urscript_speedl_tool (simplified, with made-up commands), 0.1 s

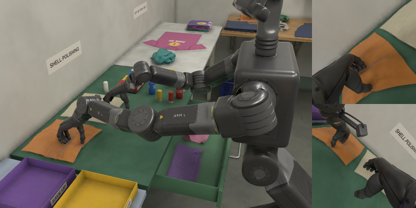R -185 691 1163, -9 100 2, -97 -9 21, 80, tips 15 -1 124, 21 94 125, 4 95 126, -13 95 122, -27 93 108. L -358 758 1026, -1 100 0, 95 1 -31, 52, tips 14 -7 124, 21 -73 125, 4 -76 125, -13 -73 122, -28 -75 109. Base. Camera 1553, -1 50 87, 100 1 0

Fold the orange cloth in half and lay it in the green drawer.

right: speedl(in_tool([0.000, 0.000, 0.000, 0.00, 0.00, 0.00]), a=5)
right: rq_move(43)
right: set_thumb([0.000, 0.000, 0.000])
right: set_index([0.000, 0.000, 0.000])
right: set_middle([0.000, 0.000, 0.000])
right: set_ring([0.000, 0.000, 0.000])
right: set_little([0.000, 0.000, 0.000])
left: speedl(in_tool([0.004, -0.003, -0.013, -0.03, 0.00, 0.00]), a=5)
left: rq_move(167)
left: set_thumb([0.000, -0.037, -0.001])
left: set_index([0.000, 0.021, -0.003])
left: set_middle([0.000, 0.011, -0.003])
left: set_ring([0.000, 0.016, 0.001])
left: set_little([0.000, 0.012, 0.000])
set_base([0.000, 0.000, 0.00])
